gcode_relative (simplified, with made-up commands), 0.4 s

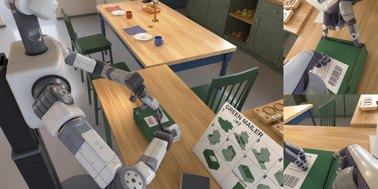R 522 -144 869, -4 71 -70, 100 5 0, 73, tips 16 -13 123, 15 105 124, 7 43 74, -10 40 66, -21 39 60. L 475 -37 882, -14 9 -99, -83 53 16, 96, tips 15 13 123, 22 -106 124, 5 -104 125, -12 -107 121, -28 -103 103. Base. Camera 123 -854 1700, 29 74 -60, 93 -38 -2

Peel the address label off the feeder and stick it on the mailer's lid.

T1 G91 G1 X0.0 Y0.0 Z0.0 A0.0 B0.0 C0.0 S57.5
T1 M100 (thumb) -0.9 0.6 0.3
T2 G91 G1 X29.4 Y1.1 Z0.4
T2 M100 (middle) -0.9 -1.4 -0.2
